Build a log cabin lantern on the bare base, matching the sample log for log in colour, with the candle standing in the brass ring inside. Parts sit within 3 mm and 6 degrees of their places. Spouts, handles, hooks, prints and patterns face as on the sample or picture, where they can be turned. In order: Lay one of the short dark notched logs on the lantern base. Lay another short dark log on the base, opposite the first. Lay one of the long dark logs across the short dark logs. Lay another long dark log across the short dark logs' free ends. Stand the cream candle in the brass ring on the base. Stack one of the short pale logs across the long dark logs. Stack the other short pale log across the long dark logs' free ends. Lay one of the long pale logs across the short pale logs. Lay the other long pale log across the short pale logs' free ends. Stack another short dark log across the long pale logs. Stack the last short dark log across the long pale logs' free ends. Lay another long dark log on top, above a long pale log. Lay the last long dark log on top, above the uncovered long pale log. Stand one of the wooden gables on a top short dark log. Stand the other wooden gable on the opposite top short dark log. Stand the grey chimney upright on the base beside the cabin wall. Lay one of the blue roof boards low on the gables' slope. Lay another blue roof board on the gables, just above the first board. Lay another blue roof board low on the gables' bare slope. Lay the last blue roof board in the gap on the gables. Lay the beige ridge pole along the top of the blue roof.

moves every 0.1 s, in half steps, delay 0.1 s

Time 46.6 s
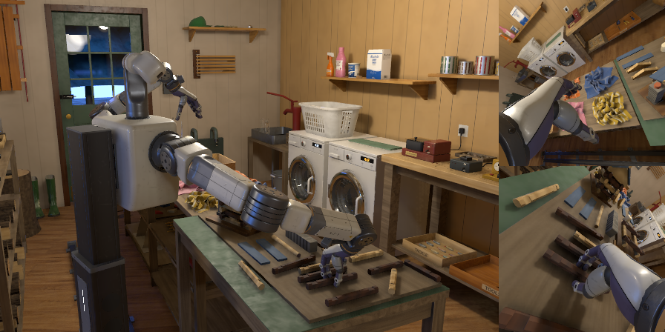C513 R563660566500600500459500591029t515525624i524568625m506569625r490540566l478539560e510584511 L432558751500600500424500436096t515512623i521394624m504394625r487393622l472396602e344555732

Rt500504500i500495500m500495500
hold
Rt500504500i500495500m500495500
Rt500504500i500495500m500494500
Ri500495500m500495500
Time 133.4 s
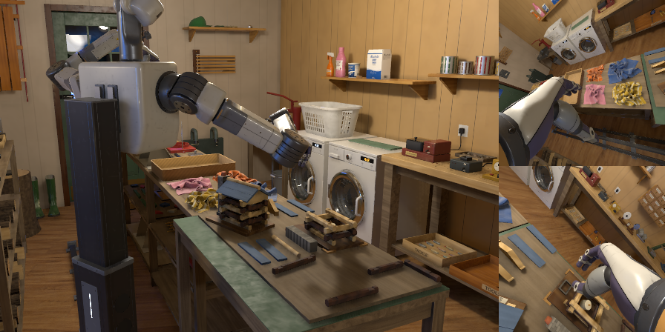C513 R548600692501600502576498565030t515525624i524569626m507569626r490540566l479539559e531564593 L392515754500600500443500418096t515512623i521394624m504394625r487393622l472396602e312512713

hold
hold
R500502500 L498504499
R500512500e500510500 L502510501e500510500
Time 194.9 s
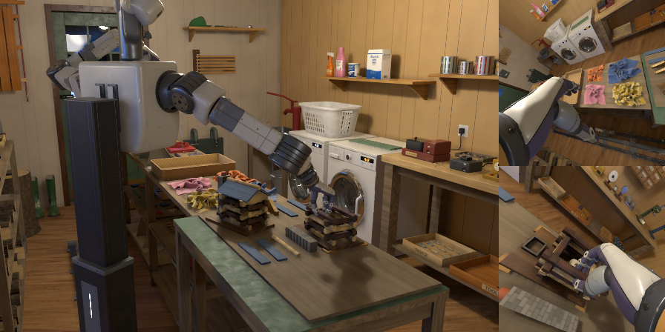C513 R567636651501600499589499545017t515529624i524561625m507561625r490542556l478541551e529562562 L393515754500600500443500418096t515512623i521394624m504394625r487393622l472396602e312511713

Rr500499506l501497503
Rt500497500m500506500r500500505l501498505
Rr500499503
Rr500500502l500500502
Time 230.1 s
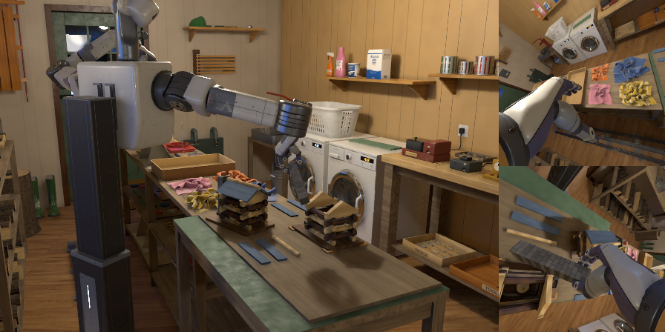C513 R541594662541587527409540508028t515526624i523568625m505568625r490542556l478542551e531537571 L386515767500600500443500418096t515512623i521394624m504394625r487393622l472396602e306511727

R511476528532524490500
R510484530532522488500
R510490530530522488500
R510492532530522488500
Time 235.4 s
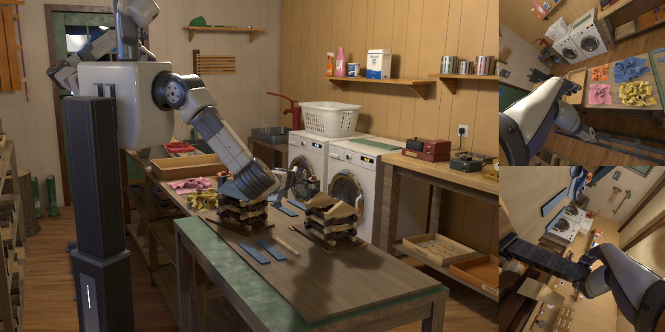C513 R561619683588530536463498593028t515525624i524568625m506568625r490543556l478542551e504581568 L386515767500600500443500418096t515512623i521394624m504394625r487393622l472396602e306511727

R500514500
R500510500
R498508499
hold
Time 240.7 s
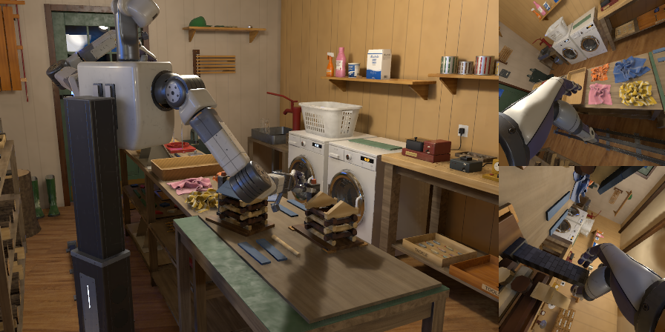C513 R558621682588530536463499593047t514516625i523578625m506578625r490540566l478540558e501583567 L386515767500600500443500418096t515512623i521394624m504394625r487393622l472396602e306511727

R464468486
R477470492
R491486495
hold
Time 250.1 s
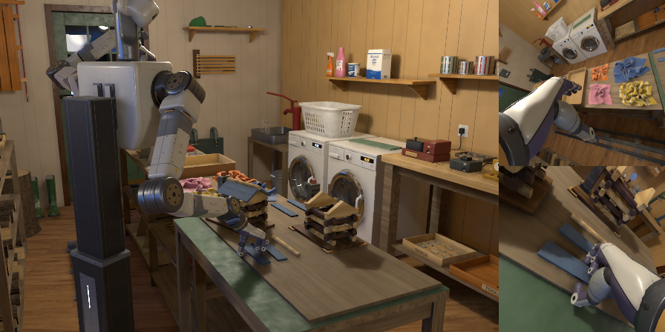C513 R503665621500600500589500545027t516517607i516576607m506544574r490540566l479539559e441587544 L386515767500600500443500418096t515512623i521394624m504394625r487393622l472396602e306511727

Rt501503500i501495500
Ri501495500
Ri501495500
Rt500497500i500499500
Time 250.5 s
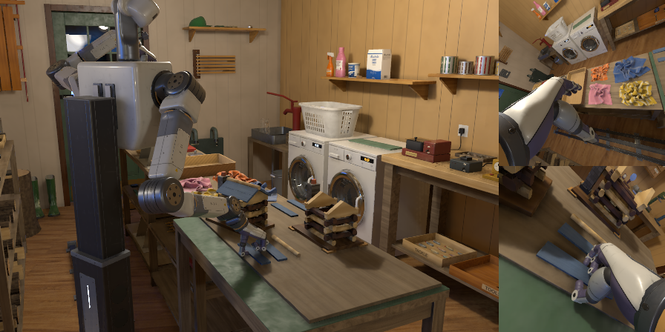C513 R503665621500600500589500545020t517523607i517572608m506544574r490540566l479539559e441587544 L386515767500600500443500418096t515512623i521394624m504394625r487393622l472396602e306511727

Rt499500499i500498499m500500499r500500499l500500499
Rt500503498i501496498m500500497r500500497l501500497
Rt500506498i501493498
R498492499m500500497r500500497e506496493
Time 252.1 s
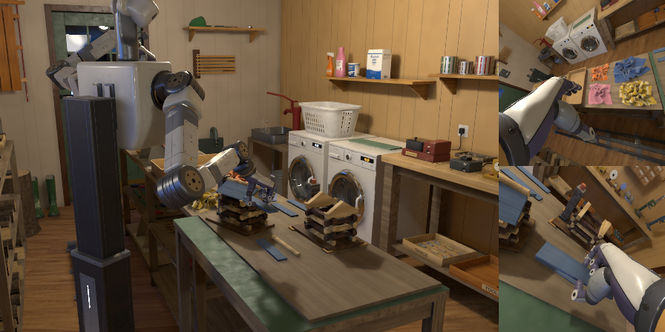C513 R509620621498600499589503545019t517523607i517569608m506544563r490541557l478541552e459578534 L386515767500600500443500418096t515512623i521394624m504394625r487393622l472396602e306511727

R618492500495502511500
R618496502495500511500
R616498507495500511500
R615500519495502511500
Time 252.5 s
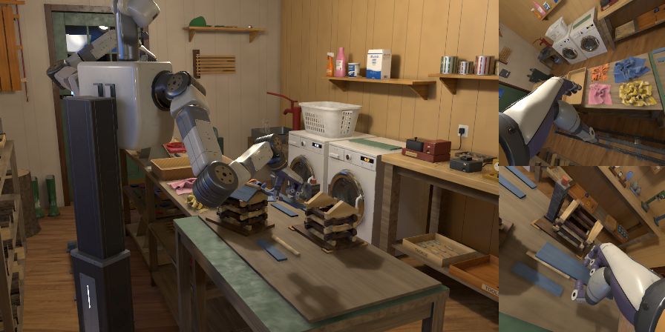C513 R532616621489599495589512544019t517523607i517569608m506545563r490542556l478542551e480577540 L387515767500600500443500418096t515512623i521394624m504394625r487393622l472396602e306511727

R611502535493502510500
R604502552493502510500
R593500567495500511500
R584500577495500511500
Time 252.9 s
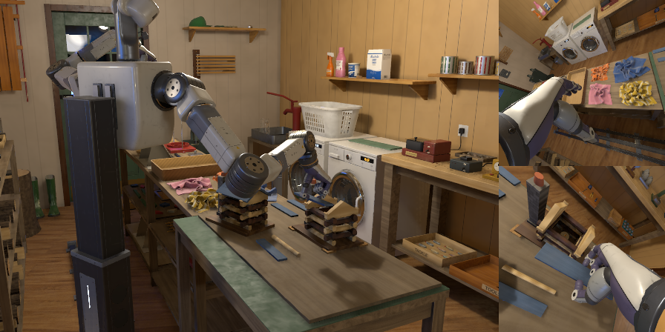C513 R558616627480597490588523542019t517523607i517569608m506545563r490542556l478542551e501574553 L386514767500600500443500418096t515512623i521394624m504394625r487393622l472396602e306511727

R578498584495502509500
R575498589495502509500
R574502593495502509500
R571512590495500509500
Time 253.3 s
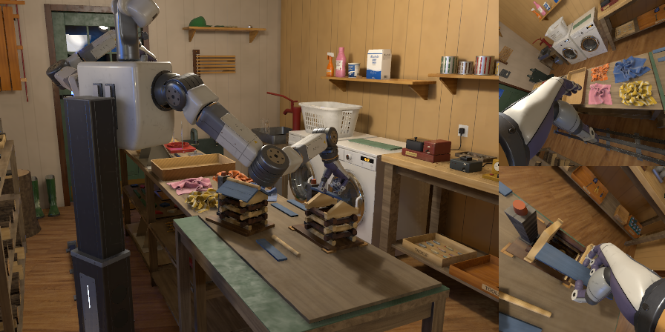C513 R574616644471595486586532541019t517523607i517569608m506545563r490542556l478542551e516572576 L386515767500600500443500418096t515512623i521394624m504394625r487393622l472396602e306511727

R563528580496500507500
R546540558496500505500
R521544529
R504536507
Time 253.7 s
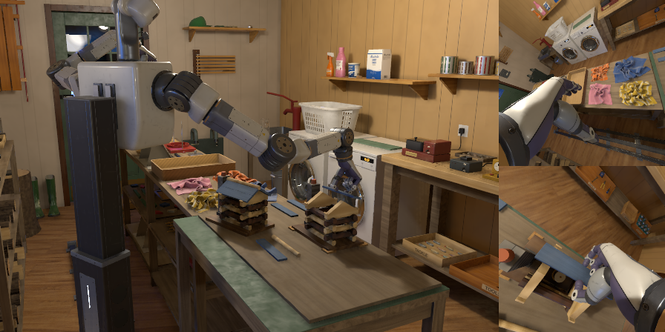C513 R586621660465592483583539539019t517523607i517569608m506545563r490542556l478542551e522568602 L387515767500600500443500418096t515512623i521394624m504394625r487393622l472396602e306511727

R500520500
hold
hold
hold
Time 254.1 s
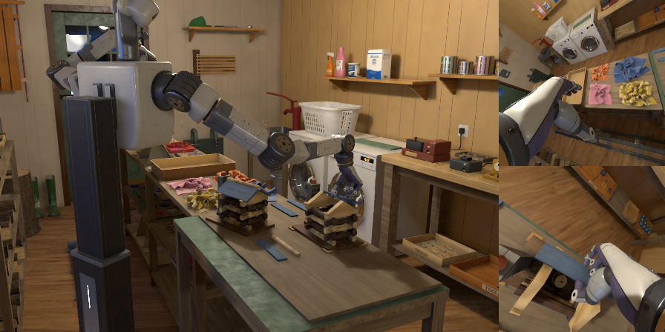C513 R587626661465592483583539539019t517523607i517569608m506545563r490542556l478542551e522568605 L386514767500600500443500418096t515512623i521394624m504394625r487393622l472396602e306511727

hold
hold
hold
hold
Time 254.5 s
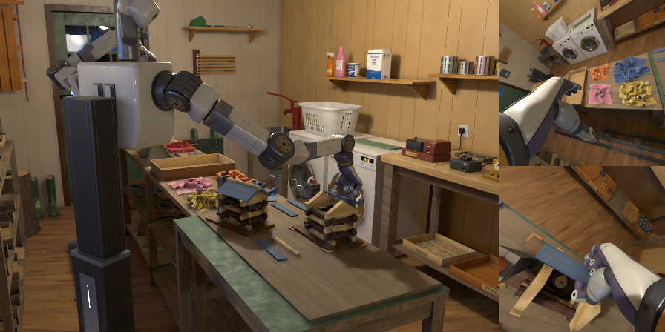C513 R587626661465592483583539539019t517523607i517569608m506545563r490542556l478542551e521568605 L386515767500600500443500418096t515512623i521394624m504394625r487393622l472396602e306511727

hold
R504504499502504509500
R506506500503506518500
R504502501502504515500
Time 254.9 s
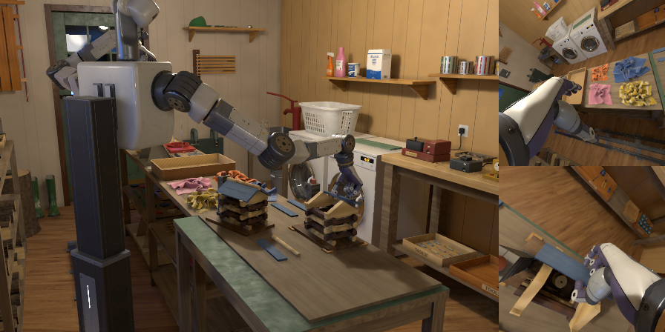C513 R587626661463592484583540539019t517523607i517569608m506545563r490542556l478542551e522568606 L386515767500600500443500418096t515512623i521394624m504394625r487393622l472396602e306511727

R501502502
R500506500
R498512499
R498510499
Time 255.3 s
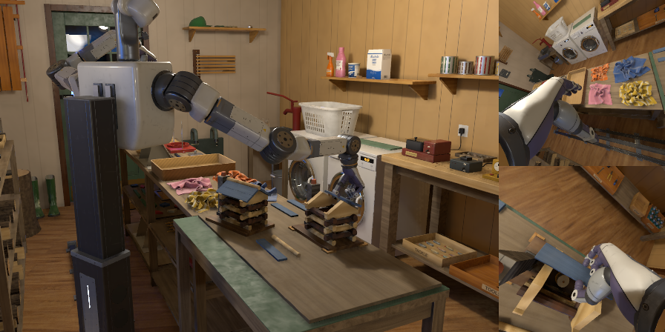C513 R588627661457589485581546538019t517523607i517569608m506545563r490542556l478542551e523565610 L386515767500600500443500418096t515512623i521394624m504394625r487393622l472396602e306511727

R500506500
hold
hold
hold
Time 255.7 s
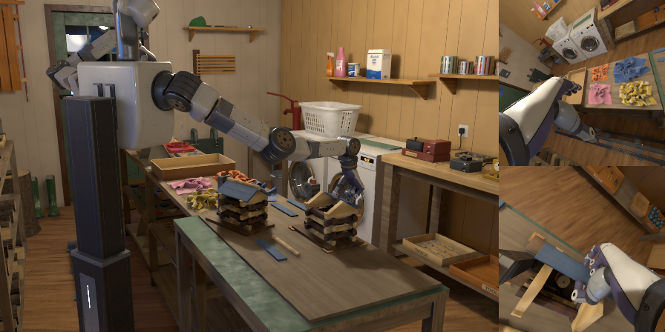C513 R588628661457589485581545538019t517523607i517569608m506545563r490542556l478542551e523565611 L386515767500600500443500418096t515512623i521394624m504394625r487393622l472396602e306511727

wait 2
Rt500503499i500497499
Rt499500500i500499500
Rt500498500i500502500
Rt500495501i500504500
Rt498493501i499508500m500499503r500499502l500499501
Rt499496500m500499506r500497503l501497503
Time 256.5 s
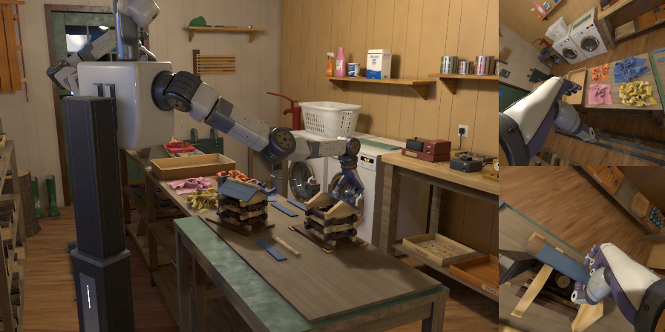C513 R588628661457589485581545538024t517520607i517572608m506545563r490542556l478542551e523565611 L386515767500600500443500418096t515512623i521394624m504394625r487393622l472396602e306511727

Rm500500507r500499506l500499504
Ri500501500m500500506l500499503
Rm500500506r500500503l500501504
Rt500500499r500500502l501499504
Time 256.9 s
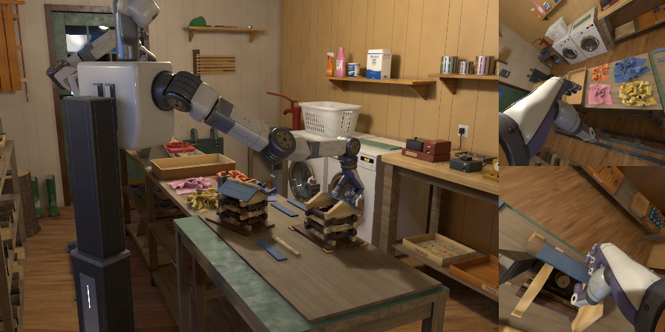C513 R588628661457589485581545538029t516517607i516577608m506544571r490541562l478540555e523565611 L386515767500600500443500418096t515512623i521394624m504394625r487393622l472396602e306511727

Rr500500502l501499504
Rr500500502
R498492499r500500502
R498474499r500500502
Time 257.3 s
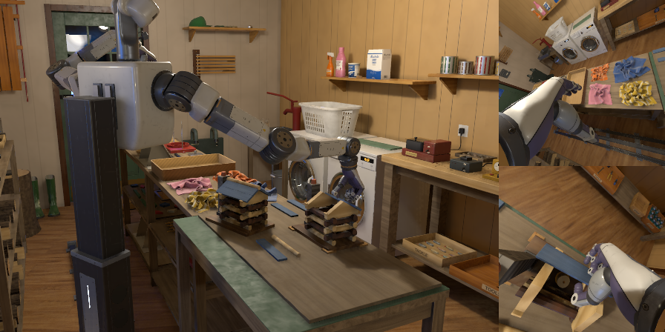C513 R588628661457589485581545538029t516517607i516577608m506544574r490540564l479539559e523565611 L386515767500600500443500418096t515512623i521394624m504394625r487393622l472396602e306511727

R484462491501500496500
R460462481504500493500
R436470468505500489500
R416480460506502485500
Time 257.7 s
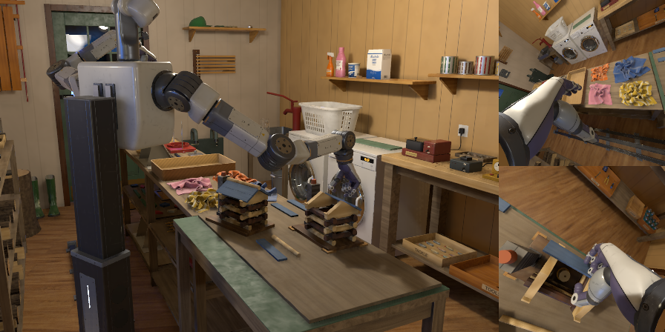C513 R582622658460591487583542538029t516517607i516577608m506544574r490540566l479539559e521569602 L387515767500600500443500418096t515512623i521394624m504394625r487393622l472396602e306511727

R399492453505502483500
R391500451505500483500
R391502451507500483500
R395502452507502483500
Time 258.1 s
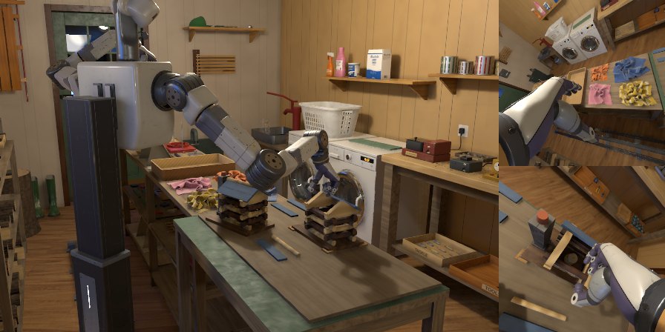C513 R562620649473596490587529539029t516517607i516577608m506544574r490540566l479539559e512577577 L386515767500600500443500418096t515512623i521394624m504394625r487393622l472396602e306511727

R393504452507502481500
R393504452507500481500
R393508452507500483500
R393514452505500483500
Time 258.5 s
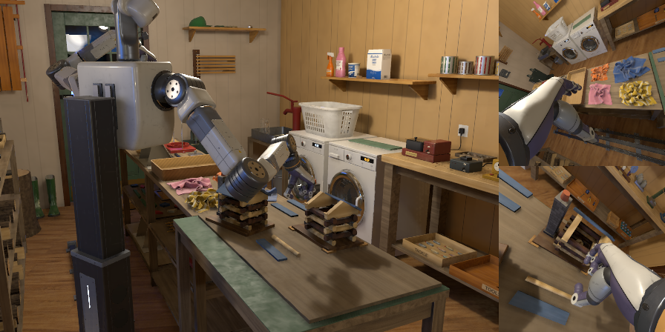C513 R541621639486599496591514539029t516517607i516577608m506544574r490540566l479539559e499578556 L386515767500600500443500418096t515512623i521394624m504394625r487393622l472396602e306511727

R401526454505500483500
R415552462504500485500e407504447
R435578472503502488500e414508466
R461598483
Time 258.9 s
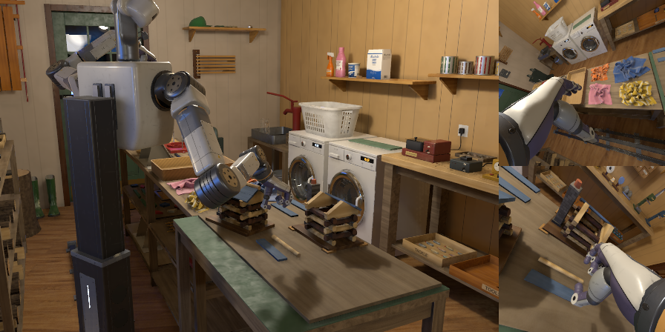C513 R522628630498600500592502539029t516517607i516577608m506544574r490540566l479539559e479579541 L386515767500600500443500418096t515512623i521394624m504394625r487393622l472396602e306512727

R483608493501500498500
R496610499
R500596500
R500574500
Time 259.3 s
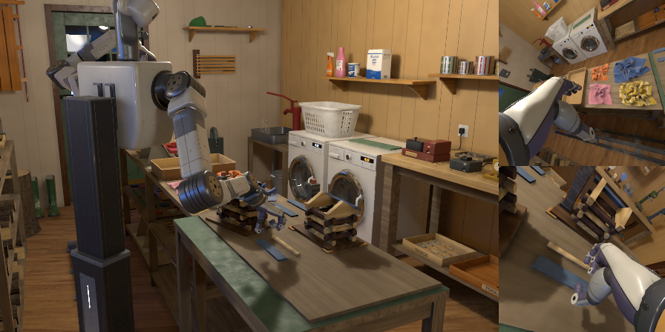C513 R519650629500600500592500539029t516517607i516577608m506544574r490540566l479539559e468583542 L386515767500600500443500418096t515512623i521394624m504394625r487393622l472396602e306511727

R500548500
R500526500
hold
hold
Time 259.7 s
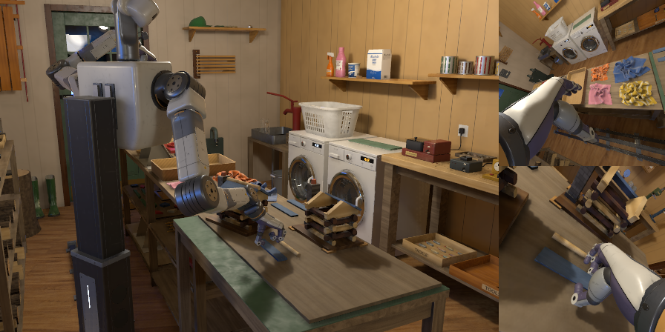C513 R519659629500600500592500539029t516517607i516577608m506544574r490540566l479539559e465587545 L386515767500600500443500418096t515512623i521394624m504394625r487393622l472396602e306511727

R500500500
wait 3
R498512499
R496524499
R498528499e503504505
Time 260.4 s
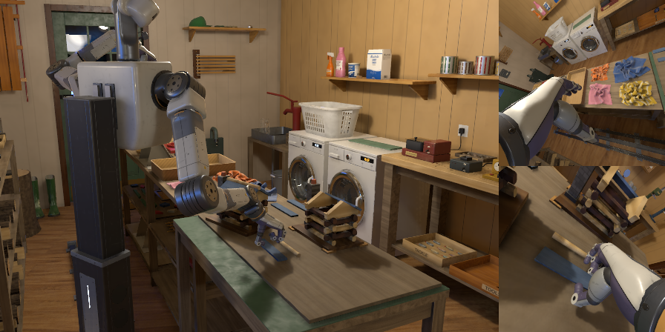C513 R519660629500600500592500539029t516517607i516577608m506544574r490540566l479539559e465587545 L386515767500600500443500418096t515512623i521394624m504394625r487393622l472396602e306511727

R501524498e505502504
R501518498e501504504
R498512499e497504503
R500506500e499502502
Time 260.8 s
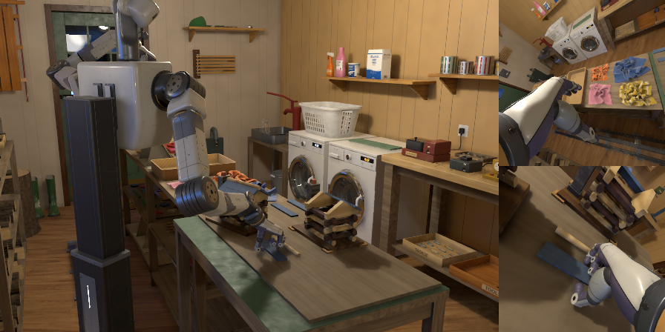C513 R518665628500600500592500539029t516517607i516577608m506544574r490540566l479539559e465588547 L386515767500600500443500418096t515512623i521394624m504394625r487393622l472396602e306511727

Re499500502
hold
Ri499499500
hold
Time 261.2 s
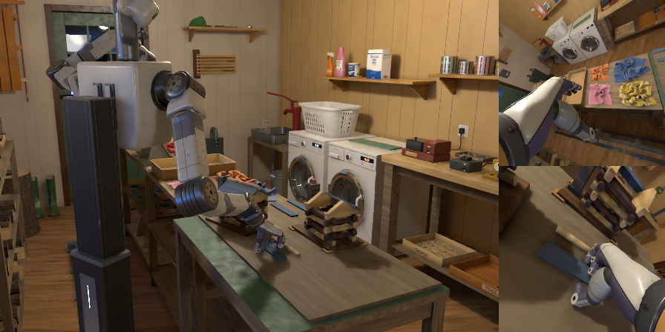C513 R519665629500600500592500539028t516517607i516577607m506544574r490540566l479539559e464588547 L386515767500600500443500418096t515512623i521394624m504394625r487393622l472396602e306511727

Rt501505500i500495500
hold
hold
Rt500503500i500495500
hold
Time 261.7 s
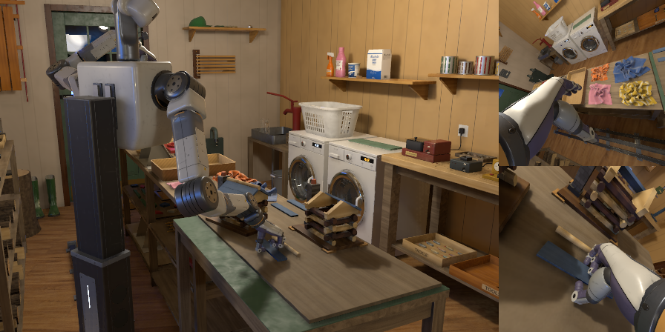C513 R519665629500600500592500539022t517521607i516574607m506544574r490540566l479539559e464588547 L386515767500600500443500418096t515512623i521394624m504394625r487393622l472396602e306511727

R498502499t500501500i500495500
Rt500497500i500499500
Rt500500499i500498499m500500499r500500499l500500499
Rt500503499i501496499m500500497r500500497l501500497
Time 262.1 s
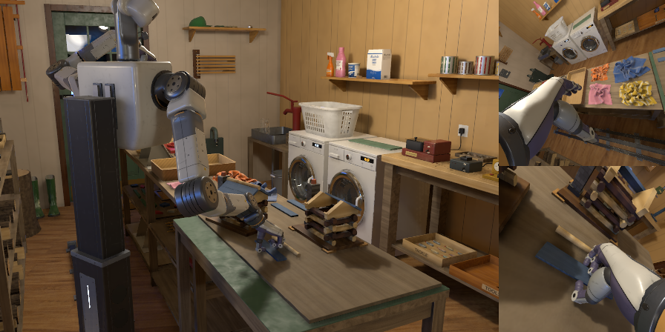C513 R519665629500600500592500539021t516521607i517571607m506544574r490540566l479539559e464588547 L386515767500600500443500418096t515512623i521394624m504394625r487393622l472396602e306511727

Rt500505499i501495499
R500490500t501505499i501493499m500500497r500500497
R500472500t501506499m500500497r500500497l501500497
R502446501m500500497
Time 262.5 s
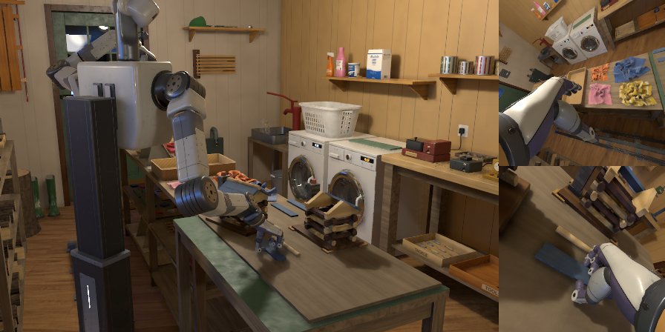C513 R518664629500600500592500539019t517522606i517569607m506544570r490540562l479539556e464588547 L386515767500600500443500418096t515512623i521394624m504394625r487393622l472396602e306511727

R500422500i501493498m500500497r500500497
R500404500m500500497r500501497l500500498
R500394500t500506498m500500497
R502392501e534468474
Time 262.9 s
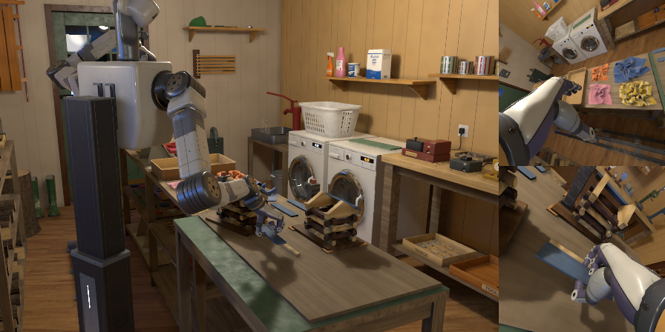C513 R518648629500600500592500539019t517523607i517569608m506544567r490540559l479539553e467584542 L386515767500600500443500418096t515512623i521394624m504394625r487393622l472396602e306511727

R502390501m500500497r499501498l500501499
R504388501
R504390501499498502500
R516394509499498504500m500501499r500501499l500501499e560480506
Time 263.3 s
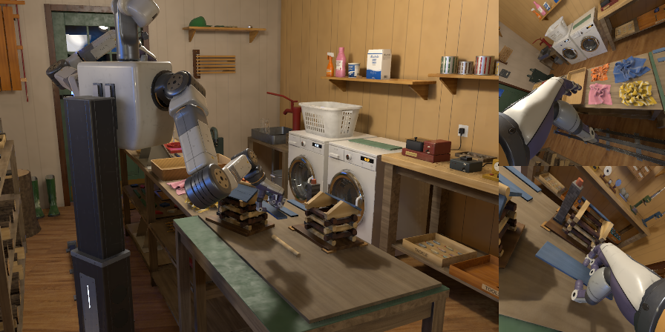C513 R519625629500600500592500539019t517523607i517569608m506544563r490541557l479540552e473578538 L386515767500600500443500418096t515512623i521394624m504394625r487393622l472396602e306511727

R538406519496500507500e582486525
R566424531495500509500e597488546
R586454542494498513500
R599478548494498515500
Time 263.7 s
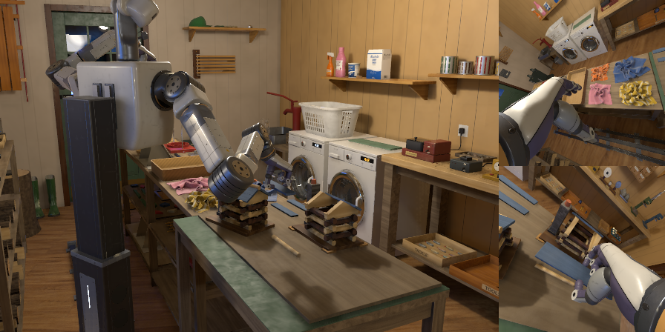C513 R528607633495600498592505540019t517523607i517569608m506545563r490542556l478541551e488575542 L386514767500600500443500418096t515512623i521394624m504394625r487393622l472396602e306511727

R603492549493498517500
R605498548493498517500
R603500547494498515500
R603500549494498513500
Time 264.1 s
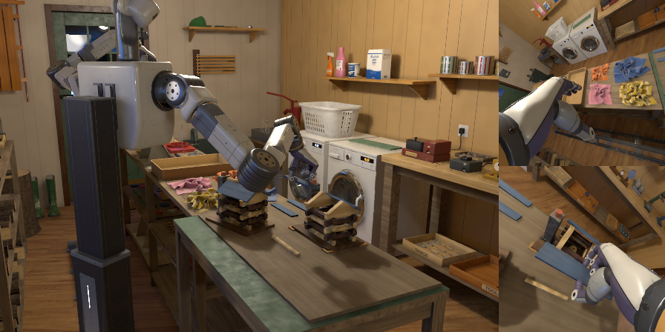C513 R549605643483598492589519541019t517523607i517569608m506545563r490542556l478541551e506572557 L386515767500600500443500418096t515512623i521394624m504394625r487393622l472396602e306511727

R604502552494498515500
R604508552494498515500
R601520549494498513500
R586540542495498511500
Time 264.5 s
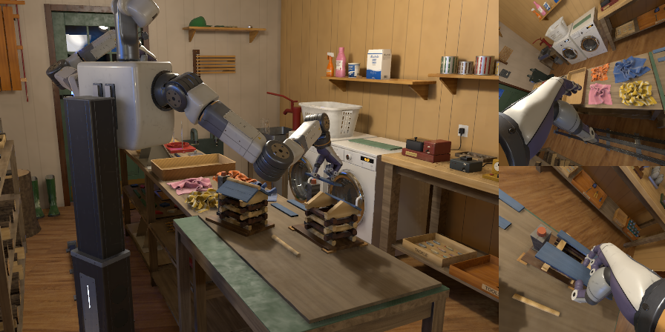C513 R570606653472595487586531541019t517523607i517569608m506545563r490542556l478541551e518570577 L386515767500600500443500418096t515512623i521394624m504394625r487393622l472396602e306511727

R560562531496500507500
R533570517
R512562508
R502542501
